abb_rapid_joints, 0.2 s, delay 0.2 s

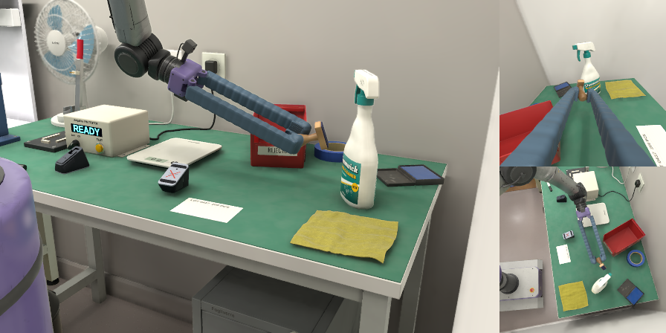R joints -28 64 87 -67 76 -12, 815 8 917, 24 -89 -40, -95 -14 -26, 28. Torso joints 211. Camera -116 -460 1203, 80 50 -33, 54 -84 1
MoveAbsJ [-28.4,64.2,86.8,-67.1,75.9,-12.2], vmax, fine, tool0;
g_MoveTo 27.8;
Set_torso [210.6];

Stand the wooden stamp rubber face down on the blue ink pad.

MoveAbsJ [-27.6,61.9,84.5,-65.0,76.5,0.4], vmax, fine, tool0;
g_MoveTo 18.2;
